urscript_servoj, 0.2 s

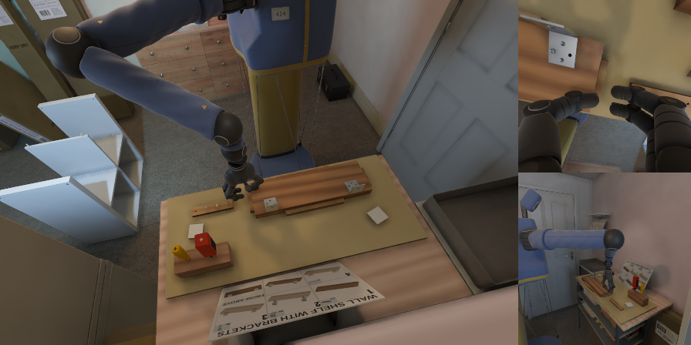R joints 99 54 -119 117 -67 -6 -128, 639 -339 94, 1 1 -100, 14 -99 -1, 17, tips 0 -20 158, 15 19 160, -15 19 161. Torso joints 826. Camera 1126 -333 914, -57 7 -82, 23 97 -7
servoj([1.7251, 0.9478, -2.0809, 2.0400, -1.1761, -0.0980, -2.2322])
rq_move(227)
set_thumb([0.000, -0.020, 0.158])
set_index([0.015, 0.019, 0.160])
set_middle([-0.015, 0.019, 0.161])
set_torso([0.826])

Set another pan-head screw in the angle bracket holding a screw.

servoj([1.7443, 1.0379, -2.0992, 2.0369, -1.1904, -0.0943, -2.3713])
set_index([0.015, 0.018, 0.161])
